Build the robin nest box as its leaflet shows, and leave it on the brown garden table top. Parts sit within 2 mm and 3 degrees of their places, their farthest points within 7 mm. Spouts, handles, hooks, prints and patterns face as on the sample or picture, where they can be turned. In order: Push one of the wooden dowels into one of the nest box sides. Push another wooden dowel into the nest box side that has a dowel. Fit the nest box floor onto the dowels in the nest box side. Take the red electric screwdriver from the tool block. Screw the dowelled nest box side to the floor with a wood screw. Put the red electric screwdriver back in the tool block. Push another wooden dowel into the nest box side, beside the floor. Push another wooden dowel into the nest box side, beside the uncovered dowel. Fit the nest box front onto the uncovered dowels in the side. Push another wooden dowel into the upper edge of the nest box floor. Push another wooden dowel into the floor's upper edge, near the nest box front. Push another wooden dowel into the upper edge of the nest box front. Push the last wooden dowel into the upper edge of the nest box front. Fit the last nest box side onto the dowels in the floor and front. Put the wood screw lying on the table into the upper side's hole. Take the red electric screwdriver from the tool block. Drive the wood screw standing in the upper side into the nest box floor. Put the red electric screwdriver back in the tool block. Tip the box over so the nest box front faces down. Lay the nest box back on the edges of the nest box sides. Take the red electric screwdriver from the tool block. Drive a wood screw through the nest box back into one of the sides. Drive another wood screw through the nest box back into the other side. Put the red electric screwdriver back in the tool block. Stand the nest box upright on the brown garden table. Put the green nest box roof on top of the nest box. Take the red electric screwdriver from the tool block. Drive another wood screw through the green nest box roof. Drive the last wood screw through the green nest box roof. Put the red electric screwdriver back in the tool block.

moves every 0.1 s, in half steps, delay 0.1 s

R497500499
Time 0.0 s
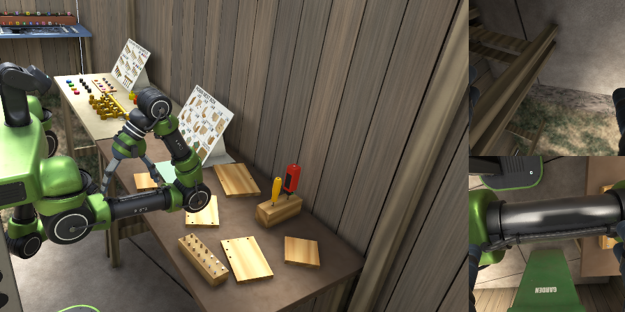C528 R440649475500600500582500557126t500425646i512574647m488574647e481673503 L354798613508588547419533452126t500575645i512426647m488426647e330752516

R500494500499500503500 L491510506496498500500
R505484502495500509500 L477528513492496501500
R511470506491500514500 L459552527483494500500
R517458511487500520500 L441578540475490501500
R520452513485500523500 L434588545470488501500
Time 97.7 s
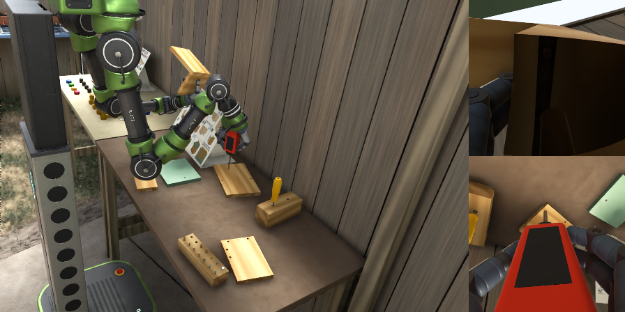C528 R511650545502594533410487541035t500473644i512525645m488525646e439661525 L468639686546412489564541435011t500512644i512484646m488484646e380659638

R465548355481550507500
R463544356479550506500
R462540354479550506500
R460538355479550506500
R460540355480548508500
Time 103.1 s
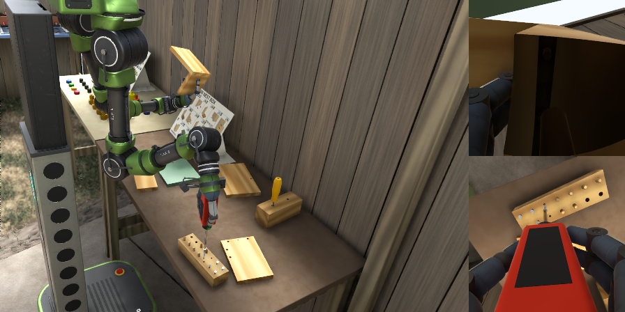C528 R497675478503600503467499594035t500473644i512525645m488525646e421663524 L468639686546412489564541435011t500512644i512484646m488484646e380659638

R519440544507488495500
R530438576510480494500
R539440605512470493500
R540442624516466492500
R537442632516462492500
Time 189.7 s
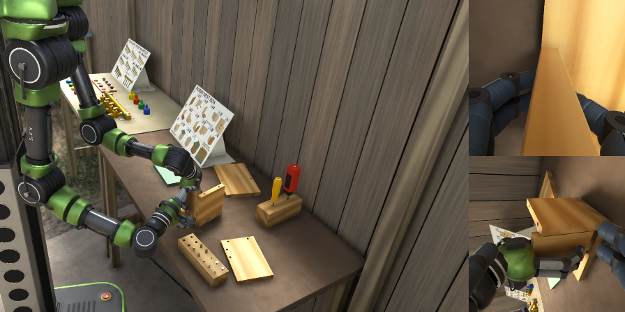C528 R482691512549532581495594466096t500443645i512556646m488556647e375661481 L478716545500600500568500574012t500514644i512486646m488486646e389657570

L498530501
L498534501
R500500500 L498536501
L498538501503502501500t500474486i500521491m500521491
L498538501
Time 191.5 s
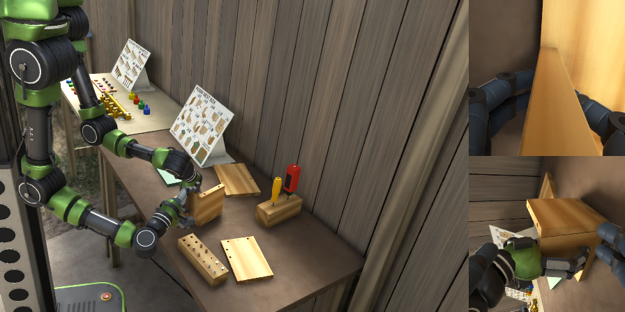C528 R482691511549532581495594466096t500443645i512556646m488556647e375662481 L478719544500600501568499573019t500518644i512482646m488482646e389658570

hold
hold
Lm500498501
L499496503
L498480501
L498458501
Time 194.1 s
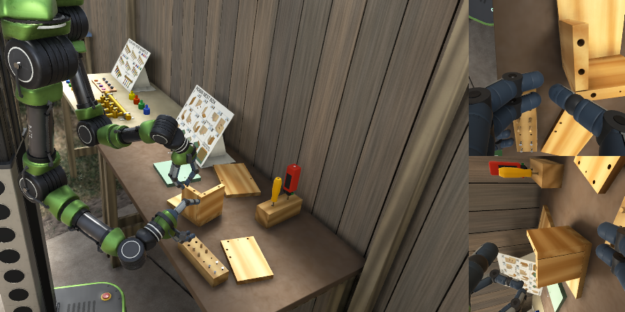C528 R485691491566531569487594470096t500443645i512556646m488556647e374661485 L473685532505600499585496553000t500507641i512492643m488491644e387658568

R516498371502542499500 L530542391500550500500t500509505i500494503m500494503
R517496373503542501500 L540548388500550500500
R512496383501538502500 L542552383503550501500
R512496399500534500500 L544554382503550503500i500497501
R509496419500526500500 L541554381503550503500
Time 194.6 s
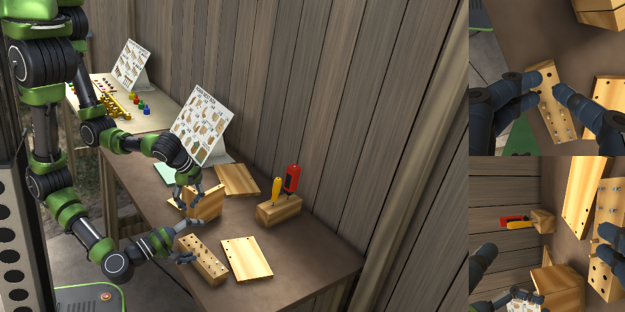C528 R489691466581530550479595476096t500443645i512556646m488556647e378661487 L480694511504600498597497523011t500515645i512487646m488486646e392655561

R506498440500520500500 L538552384501548504500
R502498463500514500500 L530550396501544504500
L521548412501536504500
L512546442501526502500
L504544466
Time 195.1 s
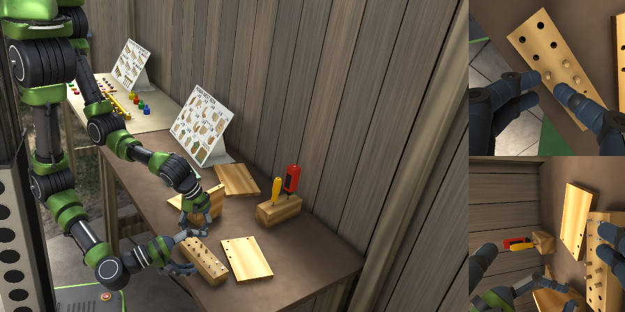C528 R491690456586530540477595478096t500443645i512556646m488556647e380662487 L487704491500600500600500494012t500515646i512486646m488486646e403646549

L499532487
L499518496
hold
hold
hold
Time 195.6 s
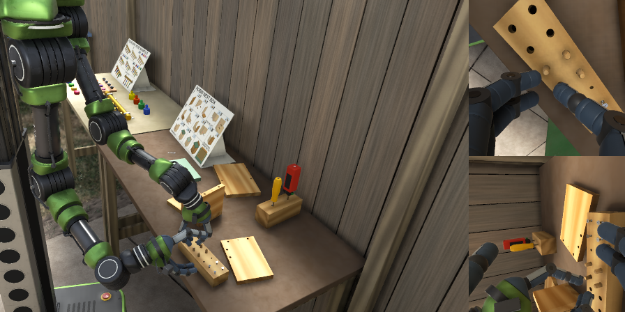C528 R491690456587530540477595478096t500443645i512556646m488556647e380662487 L488709488500600500599500489012t500515646i512486646m488486646e405643546

L497516503
L495530504
L495540504
L497536503
L498528501
L498522501
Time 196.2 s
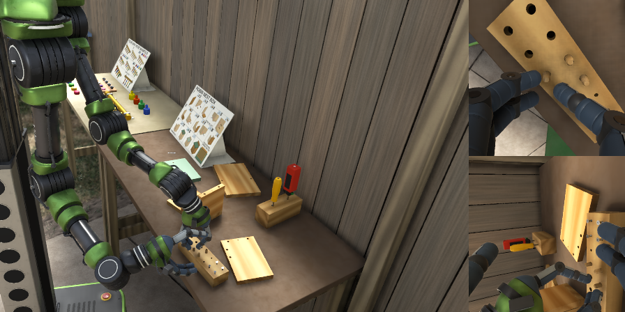C528 R491690456587530540477595478096t500443645i512556646m488556647e380662487 L488714488500600500599500489012t500515646i512486646m488486646e405643546

hold
hold
hold
hold
Lt500496500i500503500m500504500
Lt500495500i500504500m500505500
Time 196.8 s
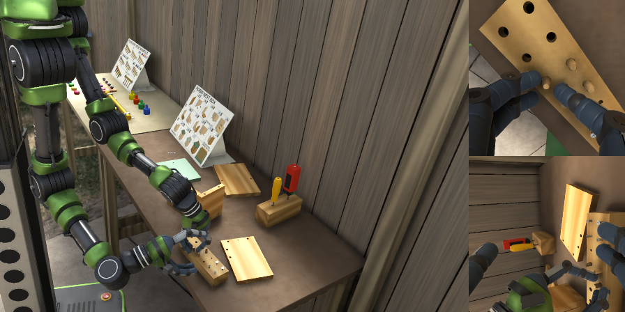C528 R491690456587530540477595478096t500443645i512556646m488556647e380662487 L488717488500600500599500489012t500515646i512486646m488486646e406642545

Lt500495500i500504500m500505500
Lt500495500i500504500m500505500
Lt500495500i500504500m500505500
Lt500500499i500499500m500505500
Lt500499499i500501499m500500499
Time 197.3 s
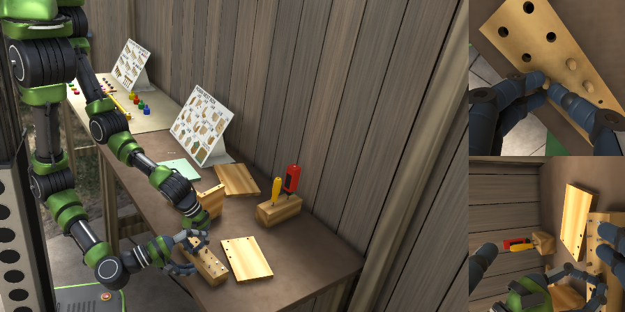C528 R491690456587530540477595478096t500443645i512556646m488556647e380662487 L488717488500600500599500489000t500509646i512490647m488493647e406642545

hold
Lt500498500i500503500
Li500502500
hold
hold
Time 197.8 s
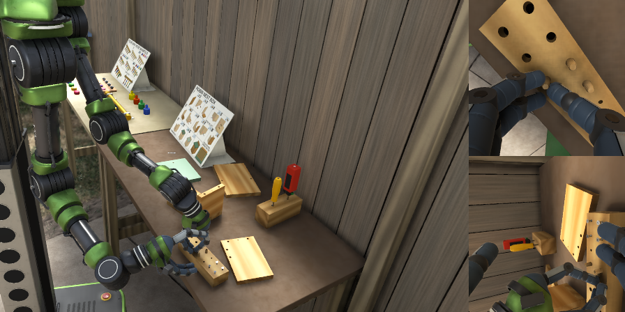C528 R491690456587530540477595478096t500443645i512556646m488556647e380662487 L488717488500600500599500489000t500509646i512490647m488492646e406642545

L496494501
L498484501
L499462503
L500440504
L509430518499494503500
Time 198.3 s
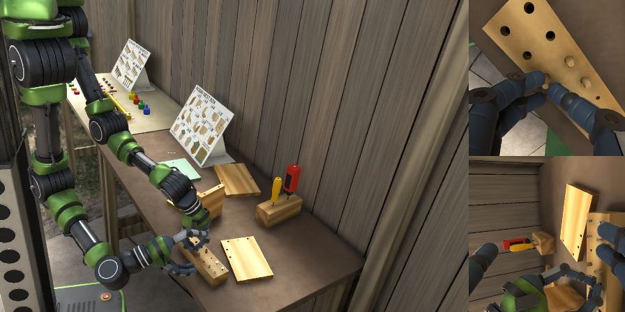C528 R491690456587530540477595478096t500443645i512556646m488556647e380662487 L488714488500600500599500489000t500509646i512490647m488492646e406642546

L523430536494486507500
L545444564489472511500
L564460591485460517500
L577472614482448520500
L584474626478442521500
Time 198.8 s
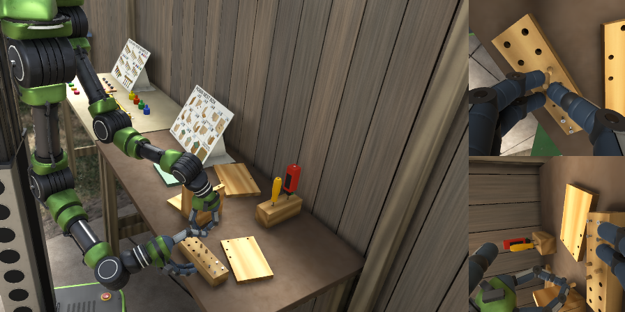C528 R491690456587530540477595478096t500443645i512556646m488556647e380662487 L494703498495600494600505503000t500509646i512490647m488492646e408643550

L580474634476440522500
L577472637476438520500
L572468639473438519500
L568466641473436519500
L565462644473436519500
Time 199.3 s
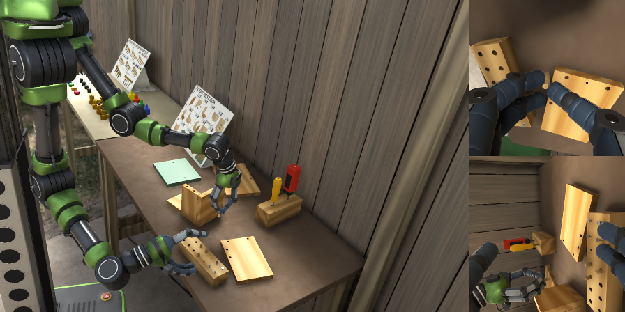C528 R491690456587530540477595478096t500443645i512556646m488556647e380662487 L509698523488596474589522540000t500509646i512490647m488492646e419640560

L561460644473436519500
L557458645472436517500
L553456645471434518500
L547452647471434518500
L544450646470432516500
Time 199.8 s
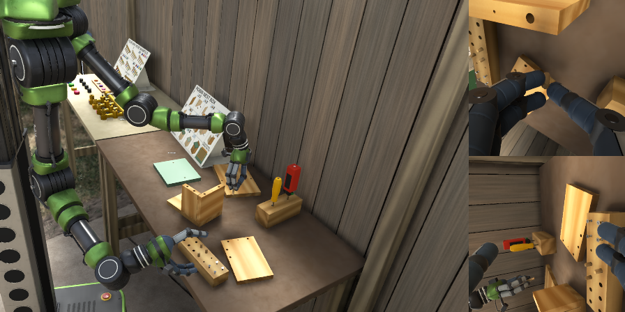C528 R491690456587530540477595478096t500443645i512556646m488556647e380662487 L521691550493587451561542567000t500509646i512490647m488492646e427636574

L539446644470432516500
L536446641470432516500
L533442638470432516500
L529444633471432518500
R498498501 L526442627471432518500
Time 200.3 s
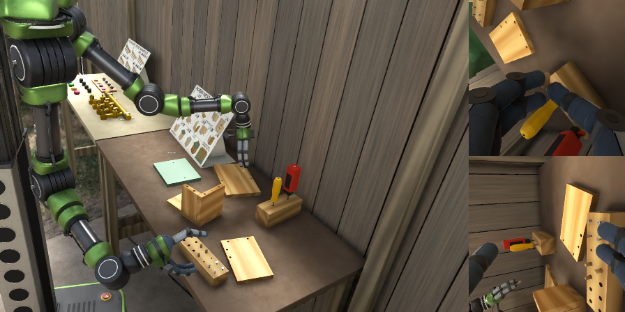C528 R491690456587530540477595478096t500443645i512556646m488556647e380662487 L529681576511575435523562575000t500509646i512490647m488492646e432631589

L524442622469432519500
L522440616469430519500
L519442609469430519500
L519444598471432520500
L517448588472432522500
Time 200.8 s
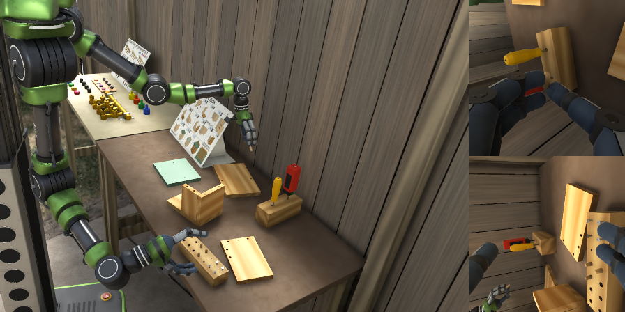C528 R491690456587530540477595478096t500443645i512556646m488556647e380662487 L534669599534564431482577562000t500509646i512490647m488492646e434625603

L518450574473432524500
L520454563473432525500
L521458548476432527500
L521464532478432530500
L521470515480434531500
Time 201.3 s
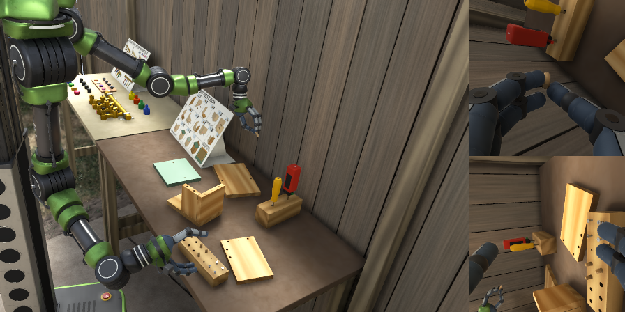C528 R491690456587530540477595478096t500443645i512556646m488556647e380662487 L538661612554559440448579531000t500509646i512490647m488492646e436620611

L521476498481434533500
L519486477483434534500
L518492459487434537500
L515500438489434539500
L511506423492434540500
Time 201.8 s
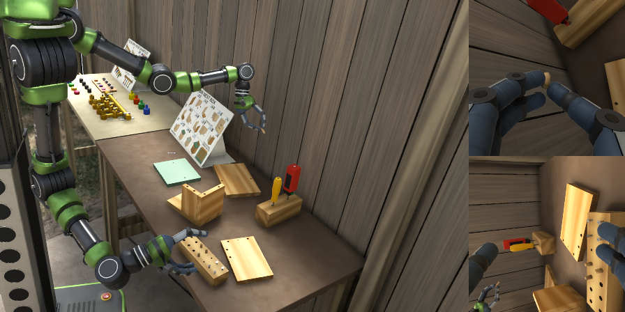C528 R491690456587530540477595478096t500443645i512556646m488556647e380662487 L543657611563566459426567494000t500509646i512490647m488492646e438617609

L500516408492434540500
L493520395495434541500
L481526387496432540500
L472530380498432539500
L459534379500432539500
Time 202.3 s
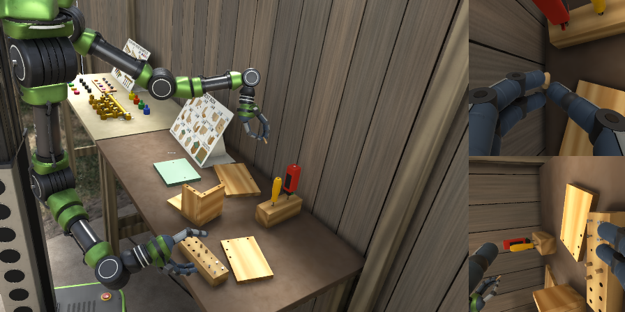C528 R491690456587530540477595478096t500443645i512556646m488556647e380662487 L544661593556581482422545457000t500509646i512490647m488492646e441617598

L448538379499432537500
L437540383499432535500
L426540389497430536500
L417540397494430535500
L410540408492430533500
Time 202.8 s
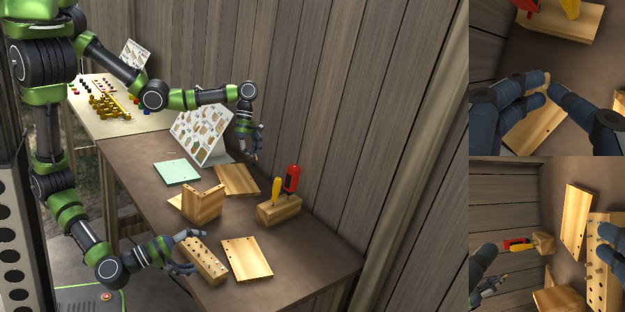C528 R491690456587530540477595478096t500443645i512556646m488556647e380662487 L533669570538592503441527424000t500509646i512490647m488492646e437624584

L405538421489430532500
L400536432485430534500
L399532445483432533500
L398530454480434531500
L408528467481440529500
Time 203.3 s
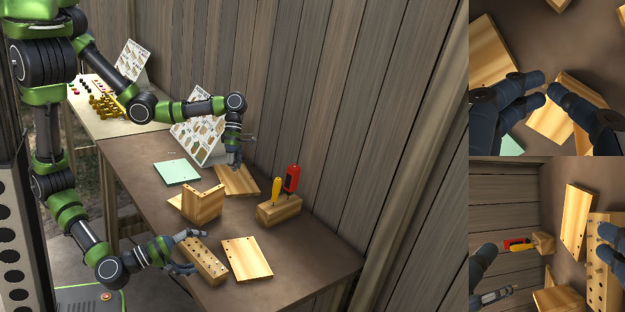C528 R491690456587530540477595478096t500443645i512556646m488556647e380662487 L516677556515599507477511403000t500509646i512490647m488492646e428635577

L421530475482448524500
L445536487488466518500
L467540493493480509500
L485532500
L494520500
